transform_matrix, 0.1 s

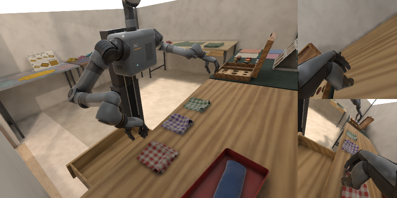R 318 -348 887, 2 4 -100, 28 96 4, 28, tips 17 25 123, 26 69 124, 6 69 124, -15 69 120. L 410 472 963, 21 3 -98, -96 -19 -21, 28, tips 17 -25 124, 26 -69 125, 6 -69 125, -15 -69 121. Base. Camera 749 -716 1379, -58 66 -47, 78 61 -11
right matrix: -0.961 0.277 0.015 0.318 0.278 0.960 0.038 -0.348 -0.004 0.041 -0.999 0.887; gripper: 0.028; thumb: 0.017 0.025 0.123; index: 0.026 0.069 0.124; middle: 0.006 0.069 0.124; ring: -0.015 0.069 0.120
left matrix: 0.187 -0.960 0.208 0.410 -0.982 -0.186 0.027 0.472 0.013 -0.210 -0.978 0.963; gripper: 0.028; thumb: 0.017 -0.025 0.124; index: 0.026 -0.069 0.125; middle: 0.006 -0.069 0.125; ring: -0.015 -0.069 0.121
base: 0.000 0.000 0.000

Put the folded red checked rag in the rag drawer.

right matrix: -0.981 0.192 0.006 0.353 0.192 0.981 0.006 -0.327 -0.004 0.006 -1.000 0.885; thumb: 0.017 0.025 0.124; index: 0.026 0.070 0.125
left matrix: 0.187 -0.960 0.208 0.411 -0.982 -0.186 0.027 0.472 0.013 -0.209 -0.978 0.963; index: 0.025 -0.069 0.125; ring: -0.015 -0.070 0.121
